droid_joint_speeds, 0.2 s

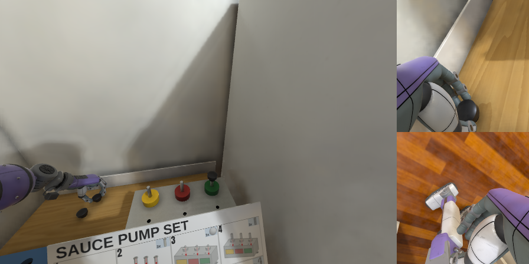R joints -15 23 -25 52 -31 23 -129, -29 -214 472, 75 43 -50, -60 12 -79, 30, tips 15 25 124, 21 69 125, 4 69 126, -12 70 122. L joints 99 75 -107 58 147 -38 -71, 486 546 805, 0 0 -100, -93 38 0, 28, tips 15 -25 124, 24 -68 125, 6 -68 125, -10 -40 62. Torso joints 419. Base. Camera 180 18 1331, 88 17 -45, 20 -98 0

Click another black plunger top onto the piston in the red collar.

[0.00, 0.00, 0.00, 0.00, 0.00, 0.00, 0.00, 0.69, 0.000, 0.000, 0.000, 0.000, 0.000, 0.000, 0.000, 0.000, 0.000, 0.000, 0.000, 0.000, 0.21, 0.12, -0.03, 0.19, -0.27, -0.04, 0.25, 0.87, 0.001, -0.002, 0.005, 0.000, 0.000, 0.000, 0.000, 0.000, 0.000, 0.000, 0.000, 0.000, 0.000, 0.000, 0.000, 0.00]
